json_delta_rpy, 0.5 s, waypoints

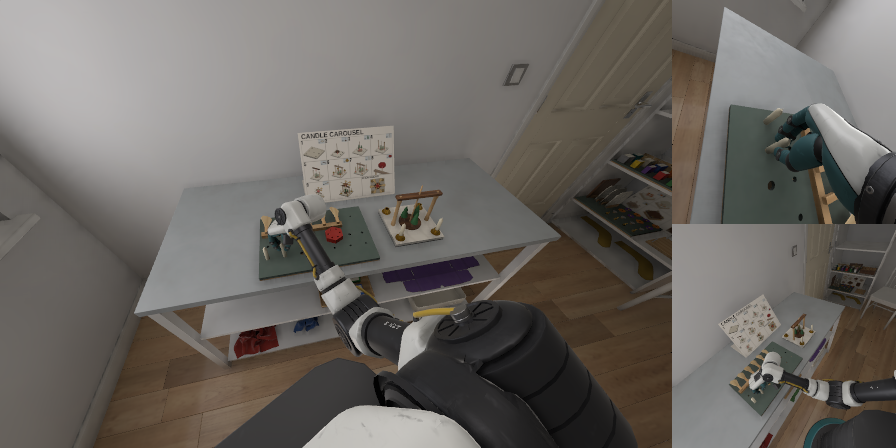R 560 -196 69, 0 0 -100, 81 59 0, 6, tips 16 37 124, 24 59 125, 6 57 125, -10 40 63, -21 40 57. Base. Head -36 45. Camera 72 -51 683, 56 -42 -72, -59 -81 2

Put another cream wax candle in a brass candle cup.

{"arm": {"position": {"x": -6.1, "y": -65.3, "z": 67.7}, "rotation": {"roll": 0.0, "pitch": -0.1, "yaw": -17.4}, "grip": 0.00, "thumb": {"thumb_x": 0.8, "thumb_y": 9.4, "thumb_z": -2.4}, "index": {"index_x": -0.9, "index_y": -5.6, "index_z": -1.1}, "middle": {"middle_x": -0.1, "middle_y": -4.4, "middle_z": -1.5}, "ring": {"ring_x": 0.1, "ring_y": 0.0, "ring_z": -4.5}, "little": {"little_x": 0.5, "little_y": 0.6, "little_z": -3.9}}, "base": {"forward": -0.1, "left": -0.5, "turn_left": 0.0}}
